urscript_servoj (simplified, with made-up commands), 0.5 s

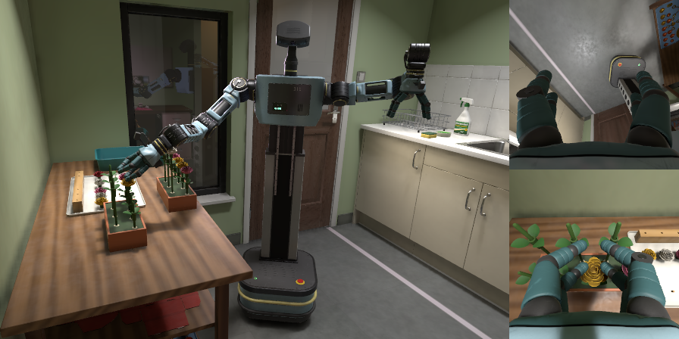R joints 46 29 -17 55 -15 -67 153, 660 -557 202, 42 -72 -56, -86 -50 0, 17, tips 19 -17 131, 19 16 131, -19 17 131, -19 -17 131. L joints 126 79 -99 94 -81 116 -73, 406 450 418, 0 0 -100, 0 -100 0, 112, tips 19 66 131, 19 -66 131, -19 -66 131, -19 66 131. Torso joints 751. Base. Camera 1769 -19 578, -95 -7 -29, -9 100 3
right: servoj([0.7967, 0.5144, -0.2999, 0.9666, -0.2638, -1.1685, 2.6734])
right: rq_move(216)
right: set_thumb([0.019, -0.017, 0.131])
right: set_index([0.019, 0.016, 0.131])
right: set_middle([-0.019, 0.017, 0.131])
right: set_ring([-0.019, -0.017, 0.131])
left: servoj([2.2054, 1.3860, -1.7278, 1.6484, -1.4114, 2.0258, -1.2809])
left: rq_move(0)
left: set_thumb([0.019, 0.066, 0.131])
left: set_index([0.019, -0.066, 0.131])
left: set_middle([-0.019, -0.066, 0.131])
left: set_ring([-0.019, 0.066, 0.131])
set_torso([0.751])
set_base([0.000, 0.000, 0.0000])

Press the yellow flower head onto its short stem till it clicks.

right: servoj([0.7993, 0.5035, -0.3055, 0.9255, -0.2747, -1.1383, 2.6905])
right: rq_move(215)
right: set_index([0.019, 0.017, 0.131])
left: servoj([2.2030, 1.3787, -1.7292, 1.6428, -1.4108, 2.0236, -1.2799])
set_base([0.000, 0.000, -0.0002])
